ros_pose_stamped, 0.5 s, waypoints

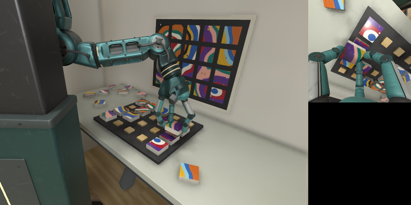R 61 -355 915, 0 0 -100, 65 76 0, 44, tips 0 -53 152, 17 10 152, -17 10 152. Base. Camera -405 -261 1194, 91 -7 -41, -5 -100 6
pose: {position: {x: 0.0611, y: -0.3550, z: 0.9152}, orientation: {x: -0.347, y: -0.938, z: 0.002, w: 0.001}}
gripper: {position: 0.0443}
thumb: {thumb_x: 0.0000, thumb_y: -0.0526, thumb_z: 0.1524}
index: {index_x: 0.0168, index_y: 0.0097, index_z: 0.1518}
middle: {middle_x: -0.0167, middle_y: 0.0097, middle_z: 0.1520}
base: {forward: 0.0000, left: 0.0000, turn_left: 0.000}

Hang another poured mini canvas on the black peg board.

pose: {position: {x: 0.0653, y: -0.2520, z: 0.9016}, orientation: {x: -0.376, y: -0.927, z: -0.001, w: -0.002}}
gripper: {position: 0.0294}
thumb: {thumb_x: 0.0000, thumb_y: -0.0431, thumb_z: 0.1516}
index: {index_x: 0.0130, index_y: 0.0078, index_z: 0.1500}
middle: {middle_x: -0.0121, middle_y: 0.0069, middle_z: 0.1504}
